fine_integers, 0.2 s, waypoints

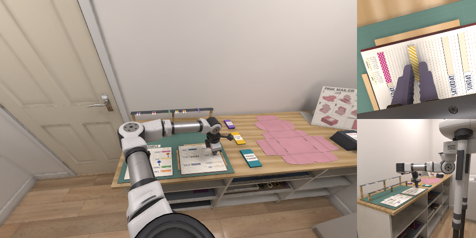R 668 -248 880, 0 -21 -98, -100 -1 1, 10. Base. Camera 255 -6 1479, 78 -5 -63, -7 -100 0
66808,-24750,87963,21201,-20898,2221,978,0,0,0

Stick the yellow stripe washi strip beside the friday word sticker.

66808,-24750,87663,21216,-20879,2227,687,1,6,2
